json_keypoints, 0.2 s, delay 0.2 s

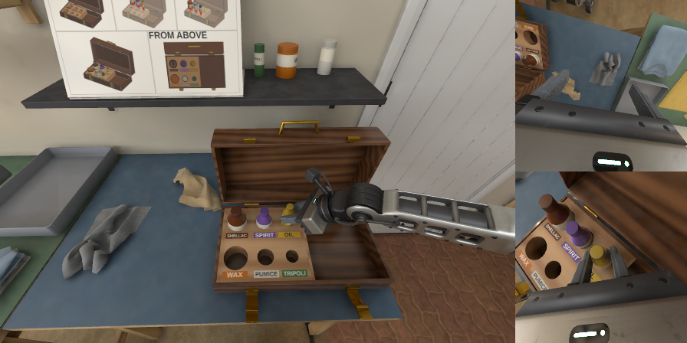R 423 -86 93, 36 56 -74, 84 -54 0, 32. L 291 385 382, 0 0 -100, -3 100 0, 110. Base. Head 0 45. Camera 121 0 559, 71 0 -71, 0 -100 0
{"right": {"points": [379.8, -153.1, 181.9, 401.4, -71.4, 92.7, 445.4, -100.0, 92.6]}, "left": {"points": [291.4, 385.9, 502.0, 289.8, 450.4, 381.7, 293.2, 320.5, 382.3]}, "base": [0.0, 0.0, 0.000], "head": [0.001, 0.787]}

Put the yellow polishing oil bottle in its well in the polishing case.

{"right": {"points": [379.9, -153.0, 171.3, 403.3, -72.5, 82.1, 443.7, -98.8, 82.0]}, "left": {"points": [291.4, 386.0, 502.0, 289.8, 450.4, 381.7, 293.1, 320.5, 382.3]}, "base": [-0.1, 0.0, 0.000], "head": [0.001, 0.785]}
